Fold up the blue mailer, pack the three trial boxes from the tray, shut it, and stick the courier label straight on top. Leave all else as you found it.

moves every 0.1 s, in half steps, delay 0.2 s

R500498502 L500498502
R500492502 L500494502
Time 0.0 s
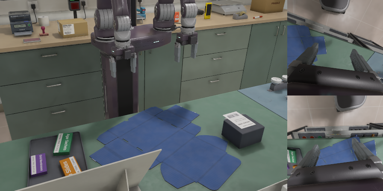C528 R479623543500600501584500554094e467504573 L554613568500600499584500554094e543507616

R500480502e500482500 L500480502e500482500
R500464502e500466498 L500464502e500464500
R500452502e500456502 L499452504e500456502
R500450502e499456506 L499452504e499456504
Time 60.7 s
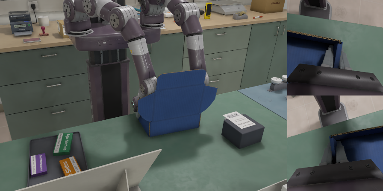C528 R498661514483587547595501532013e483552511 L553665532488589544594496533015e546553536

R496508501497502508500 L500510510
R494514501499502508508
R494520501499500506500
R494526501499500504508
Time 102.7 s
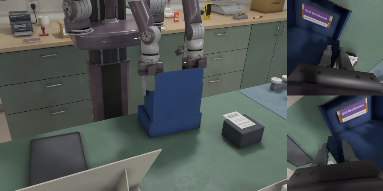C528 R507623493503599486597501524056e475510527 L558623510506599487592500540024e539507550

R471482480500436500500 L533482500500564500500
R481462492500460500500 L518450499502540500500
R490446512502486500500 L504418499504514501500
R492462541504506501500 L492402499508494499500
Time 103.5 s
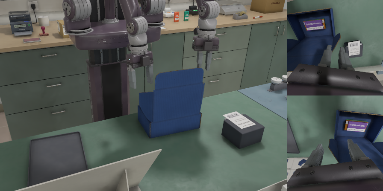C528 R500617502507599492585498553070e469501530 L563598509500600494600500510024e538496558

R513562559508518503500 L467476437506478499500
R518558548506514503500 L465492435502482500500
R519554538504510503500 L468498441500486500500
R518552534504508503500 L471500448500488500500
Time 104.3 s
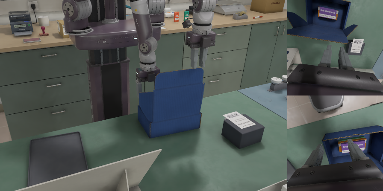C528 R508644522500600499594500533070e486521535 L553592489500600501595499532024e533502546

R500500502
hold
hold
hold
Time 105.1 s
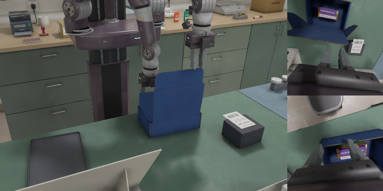C528 R510648522499600500595501532070e488526534 L553593491500600500595500531024e533501547

R497508504 L492508519
L492508521
L489512526
L488514532
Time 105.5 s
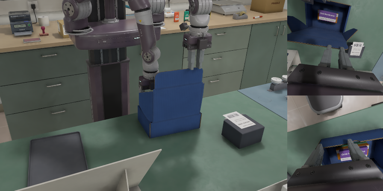C528 R510650522500600500595500532070e488527534 L551595495501600500595500532023e532499549

L487518538
L485520538
L488524534
L489528528
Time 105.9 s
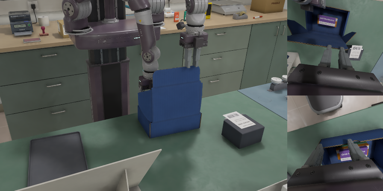C528 R510650522500600499595500532070e488528534 L549596502501600500595500532023e531496553

L491538527
L491548527
L491558525
L491566525
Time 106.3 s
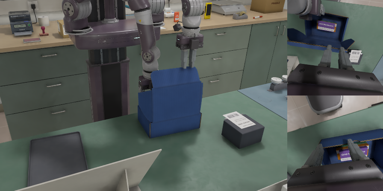C528 R510650522500600500595500532070e488528534 L547602508500600500595500532023e531496554

L494562513
L498554502
L501544492
L504538489
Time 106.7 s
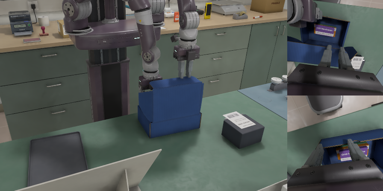C528 R510650522500600500595500532070e488527534 L546614511500600501595500532023e532502550

L502524490
hold
hold
hold
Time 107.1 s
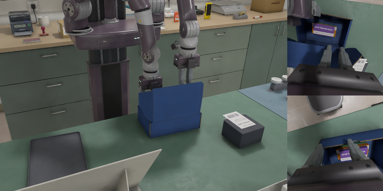C528 R510650522500600500595500532070e488527534 L546620509500600501595500532024e533506547

L496458513500500500540
R498502502 L494418521500500500540
R494480499 L497402514500500500540
R489452494 L508410499500498502500
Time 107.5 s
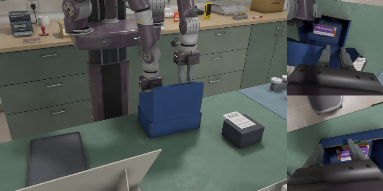C528 R510650522500600500595500532070e488527534 L546611511500600500595500532060e531499552

R472428477500506498500 L531436485501490506500
R450422464500512500500 L555470476500482510500
R439420456500516500500 L575496467499476514500
R437422454500516500500 L586512465497472516500
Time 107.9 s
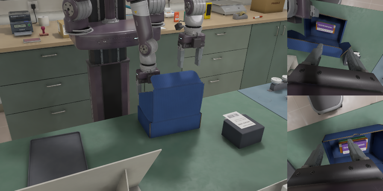C528 R504637517500600500596500528070e481515532 L552598509496600500592504539070e534495557

R442424453500516502500 L586518465497472516500
R449422448500516500500 L583522467497472514500
R463426438502516498500 L562536473498474512500
R475430428503518496500 L537552478496478511500
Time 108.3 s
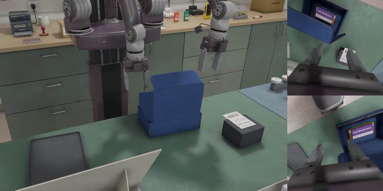C528 R492620507502600500599498516070e467501529 L571602501484599497581515557070e549506551

R491438417503518492500 L505572485497484508500
R504446411504518491500 L483582491499490506500
R521462408506514487500 L480554496500494502500
R534480413507510483500 L492518501
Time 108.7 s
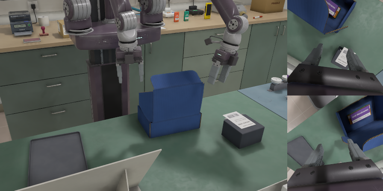C528 R490607489507600503600493503070e458497524 L574617497477597494572521566070e555519546

R539506430505510485500
R542532449504510487500
R539564479504508489500
R531582500502508490500 L498498502
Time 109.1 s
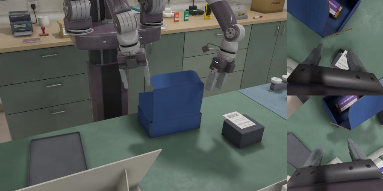C528 R499607473518598507598482495070e460506514 L574619497478597493571521567070e555520546

R517558507501506494500
R503520507
hold
hold
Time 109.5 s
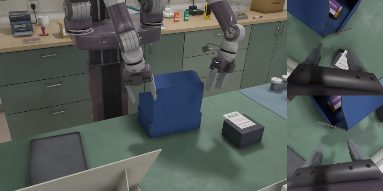C528 R503619473523597508597478491070e463514510 L574619497478597493571521567070e555520546

hold
R500500500
R518500515 L478498500
R547500543 L436500503
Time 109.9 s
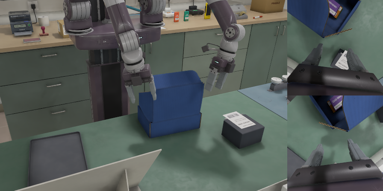C528 R503619473523597508597478491070e463514510 L574619497478597493571521567070e555520546

R557500555 L422500506
R545500545 L438498505498500502500
R529500530 L458498505
R518500522 L468502506
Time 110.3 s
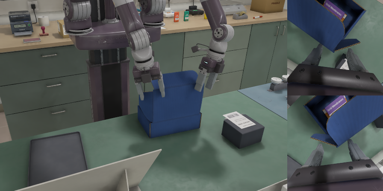C528 R513619482522597508597478491071e469514515 L561619497478597492571522567070e548516545

R512502521 L474502507
R510502522 L474502509
R505506525 L477504516
R499512530 L481510527
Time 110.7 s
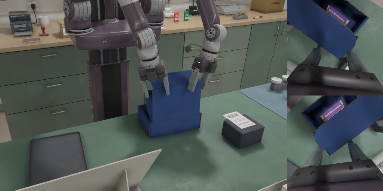C528 R517620487522597508597478491071e471513518 L555620499477597492571522567070e545514546

R492516533 L484516532
R490520535 L486520534
R488524534 L485524536
R488528534 L485528536
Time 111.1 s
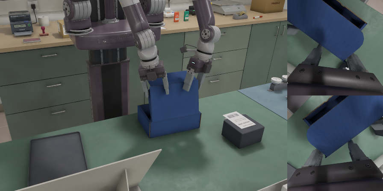C528 R516624493523597508597478491071e472513520 L552623505477597492571522567070e545513547

R488530532 L488532532
R489532528 L488534530
R489532524 L491534525
R488532520 L494532523
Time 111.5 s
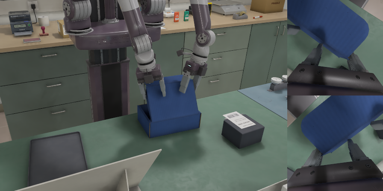C528 R513630500523597508597478491071e473515521 L550630511477597492571523567070e545515548

R485528514 L500528520
R482522509 L505524517
R485512505 L506514511
L503506507
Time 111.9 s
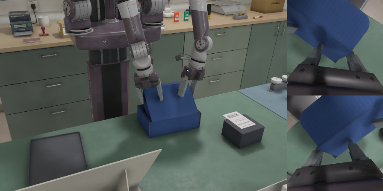C528 R510637503523597508597478491071e474519521 L550636515476597492571523567070e547519547

R498500502
hold
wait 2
L510470500501508496522
L519442497499520494500
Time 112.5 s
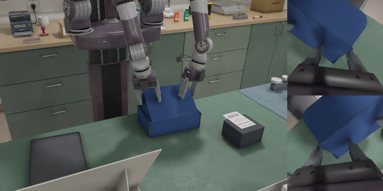C528 R510637503523597508597478491070e473520521 L550637516477597492571523567070e548519547

L514444499496536491500
R498500502 L505462505494550489500
L501470508494558487500
L498474510494562487500
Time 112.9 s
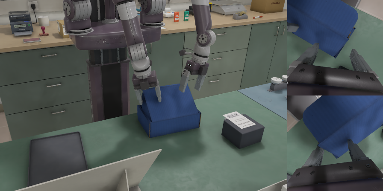C528 R510637503523597508597478491070e473520521 L553628516480598494584520551092e546511550

L495480507494562489500
L488484508496562491500
L484490509498562491500
L480492507497564493500
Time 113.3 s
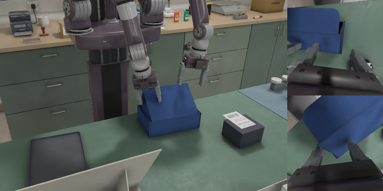C528 R510637503523597508597478491071e473520521 L553623517487599497599513507092e542507552

L475496505499564496500
L470502507499562496500
L470504507499564496500
L470504507500564498500
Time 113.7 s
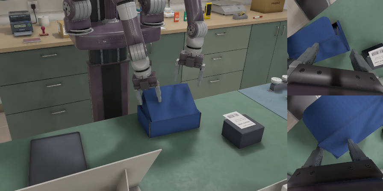C528 R510637503523597508597478491071e473520521 L548622519492600501591508459092e537506551

L468502506500564498500
L468504506501562496500
L471510505501558496500
L477518506500550498500
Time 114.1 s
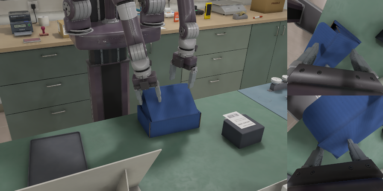C528 R510637503523597508597478491071e473520521 L542623520496600504561506421092e532506550

L486534501500534500500
L494548497500514500500
L499546494500504500500
L501532492
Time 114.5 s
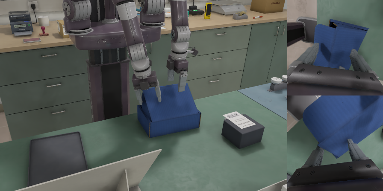C528 R510637503523597508597478491071e473520521 L538629520498600505533506406092e530511546

L502524490
L504520489
hold
L501502496
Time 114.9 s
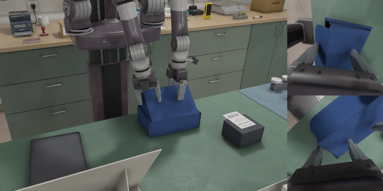C528 R510638503523597508597478491070e473520521 L538637518498600506532506406092e531517543

hold
hold
R493488495 L498498500498500500463
R482478487500500502500
